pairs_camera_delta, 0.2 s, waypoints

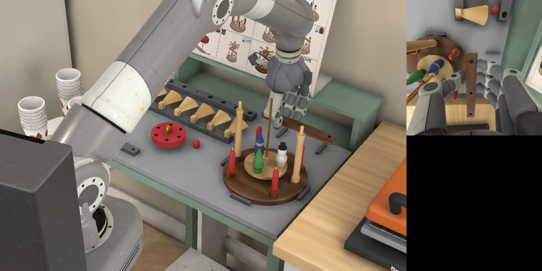R 202 -51 1696, 2 76 65, 58 -54 62, 19, tips 0 -29 176, 30 13 178, 0 14 178, -30 15 177. Camera 1095, 2 -81 -59

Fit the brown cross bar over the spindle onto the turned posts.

position x=-19 y=-30 z=-35 rotation rx=-1.0 ry=+0.3 rz=+0.5 grip=-15 thumb thumb_x=+0 thumb_y=+11 thumb_z=-3 index index_x=+0 index_y=-5 index_z=-2 middle middle_x=+0 middle_y=-5 middle_z=-2 ring ring_x=+0 ring_y=-4 ring_z=-2
